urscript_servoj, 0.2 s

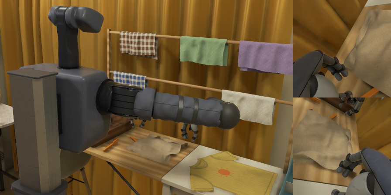R joints 75 67 -87 92 112 -52 -50, 528 -309 112, 0 0 -100, 45 89 0, 32, tips 15 23 124, 24 70 125, 6 70 125, -10 40 66, -21 39 59. L joints 77 26 -93 87 60 -47 30, 599 16 81, 0 0 -100, -77 64 0, 28, tips 15 -25 125, 23 -68 126, 6 -68 126, -10 -40 66, -21 -40 60. Torso joints 702. Base. Camera -715 -689 680, 86 43 -28, 46 -89 4
servoj([1.3120, 1.1741, -1.5209, 1.6114, 1.9495, -0.9129, -0.8707]) # right
rq_move(170) # right
set_thumb([0.015, 0.023, 0.124]) # right
set_index([0.024, 0.070, 0.125]) # right
set_middle([0.006, 0.070, 0.125]) # right
set_ring([-0.010, 0.040, 0.066]) # right
set_little([-0.021, 0.039, 0.059]) # right
servoj([1.3361, 0.4605, -1.6185, 1.5161, 1.0535, -0.8274, 0.5293]) # left
rq_move(181) # left
set_thumb([0.015, -0.025, 0.125]) # left
set_index([0.023, -0.068, 0.126]) # left
set_middle([0.006, -0.068, 0.126]) # left
set_ring([-0.010, -0.040, 0.066]) # left
set_little([-0.021, -0.040, 0.060]) # left
set_torso([0.702])
set_base([0.000, 0.000, 0.0000])

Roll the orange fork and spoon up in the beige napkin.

servoj([1.3119, 1.1734, -1.5209, 1.6103, 1.9499, -0.9131, -0.8716]) # right
rq_move(169) # right
set_index([0.024, 0.071, 0.125]) # right
set_ring([-0.010, 0.041, 0.066]) # right
servoj([1.2971, 0.4730, -1.6247, 1.5537, 0.9537, -0.8374, 0.6384]) # left
rq_move(180) # left
set_base([0.000, 0.000, 0.0003])
